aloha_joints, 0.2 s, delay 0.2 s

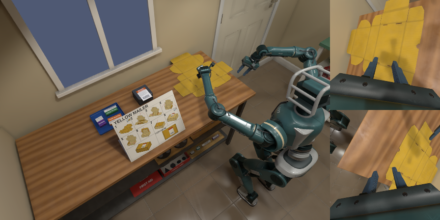R joints 121 32 -103 90 -64 69 -80, 519 -70 1015, 24 35 -91, 64 64 42, 40. L joints 104 31 -93 61 -74 61 -69, 684 159 991, 48 -41 -77, -85 1 -53, 40. Torso joints 259. Base. Camera -163 1001 2095, 53 -31 -79, -56 -83 -5
[1.817, 0.548, -1.627, 1.059, -1.286, 1.063, -1.210, 0.36, 2.114, 0.565, -1.798, 1.570, -1.118, 1.212, -1.401, 0.36, 0.259, 0.000, 0.000, 0.000]

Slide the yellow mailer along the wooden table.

[1.807, 0.552, -1.629, 1.067, -1.290, 1.053, -1.209, 0.18, 2.036, 0.483, -1.821, 1.411, -1.204, 1.036, -1.198, 0.18, 0.259, 0.000, 0.000, 0.000]
